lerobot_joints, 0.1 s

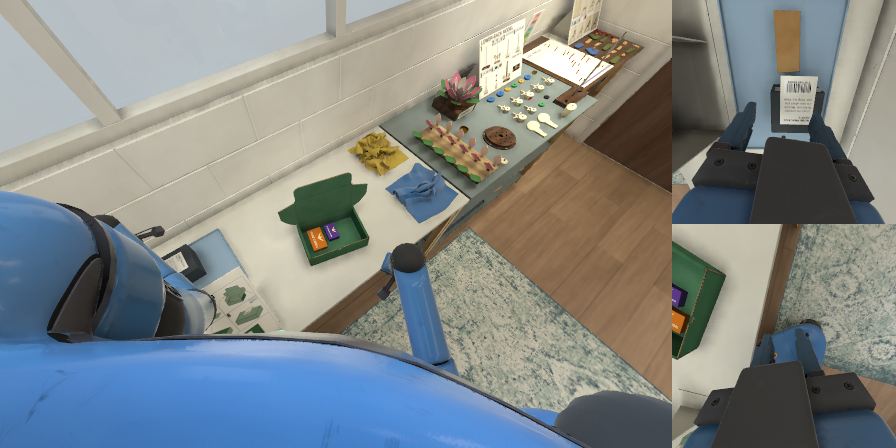R joints -24 -8 113 -7 -96 35, 404 -101 185, 21 -5 -98, -22 -98 0, 32. L joints 67 17 85 -5 -99 64, 245 656 186, -6 8 -99, 75 67 0, 76. Torso joints 813. Base. Head 13 60. Camera 95 16 962, 49 12 -87, 23 -97 0
{"right_j1.pos": -24.1, "right_j2.pos": -7.6, "right_j3.pos": 113.4, "right_j4.pos": -7.2, "right_j5.pos": -95.8, "right_j6.pos": 35.3, "right_grip.pos": 34, "left_j1.pos": 67.1, "left_j2.pos": 16.9, "left_j3.pos": 84.8, "left_j4.pos": -5.2, "left_j5.pos": -98.9, "left_j6.pos": 63.7, "left_grip.pos": 81, "t1.pos": 813.1, "forward.pos": 0.0, "left.pos": 0.0, "turn_left.pos": 0.0, "pan.pos": 13.5, "tilt.pos": 59.9}

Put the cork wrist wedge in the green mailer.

{"right_j1.pos": -24.1, "right_j2.pos": -7.6, "right_j3.pos": 113.3, "right_j4.pos": -7.3, "right_j5.pos": -95.8, "right_j6.pos": 35.4, "right_grip.pos": 34, "left_j1.pos": 71.9, "left_j2.pos": 21.1, "left_j3.pos": 75.1, "left_j4.pos": -5.3, "left_j5.pos": -93.7, "left_j6.pos": 66.8, "left_grip.pos": 81, "t1.pos": 813.0, "forward.pos": 0.0, "left.pos": 0.1, "turn_left.pos": 0.0, "pan.pos": 13.3, "tilt.pos": 59.9}
